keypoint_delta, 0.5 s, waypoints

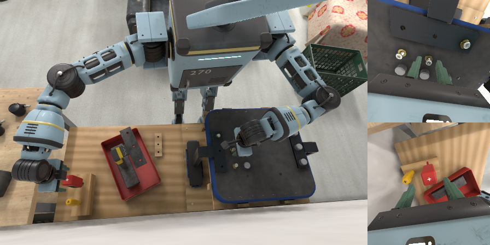R -416 856 110, 0 100 0, -7 0 100, 72. L 288 836 244, 0 100 0, -7 0 100, 37. Base. Camera 1836, 7 91 40, 100 -7 0

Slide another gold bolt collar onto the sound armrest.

R500500500 L501519501499500499499500499 B500500500
